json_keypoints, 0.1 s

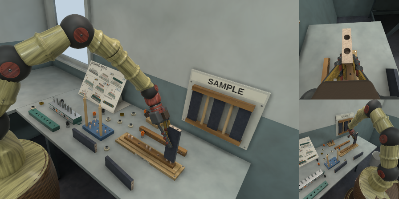R 526 -496 166, -12 -56 -82, -98 21 0, 15. Base. Camera -219 -688 812, 80 35 -48, 44 -89 9
{"arm": {"points": [540.5, -429.0, 264.2, 543.7, -500.0, 165.8, 509.1, -492.7, 165.8]}, "base": [0.0, 0.0, 0.000]}

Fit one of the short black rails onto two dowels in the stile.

{"arm": {"points": [541.1, -429.6, 264.0, 536.7, -499.0, 165.7, 517.1, -494.9, 165.7]}, "base": [0.0, 0.1, 0.000]}
